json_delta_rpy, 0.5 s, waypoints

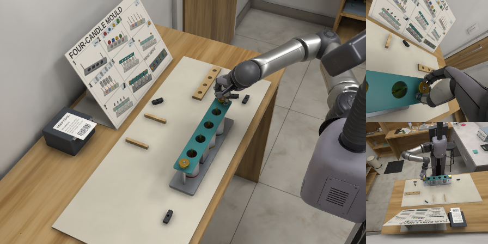R 439 -222 120, 0 0 -100, 76 -65 0, 23, tips 13 21 104, 20 57 105, 5 57 106, -9 36 47. Base. Camera 123 739 1063, 30 -63 -72, -90 -43 0

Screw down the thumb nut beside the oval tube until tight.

{"arm": {"position": {"x": -0.6, "y": 0.2, "z": 0.2}, "rotation": {"roll": 0.1, "pitch": 0.1, "yaw": 62.8}, "grip": 0.39, "thumb": {"thumb_x": 0.0, "thumb_y": -4.7, "thumb_z": 0.1}, "index": {"index_x": -0.2, "index_y": 3.4, "index_z": 0.0}, "middle": {"middle_x": 0.9, "middle_y": 4.6, "middle_z": 0.2}, "ring": {"ring_x": 0.0, "ring_y": 0.1, "ring_z": 0.0}}}
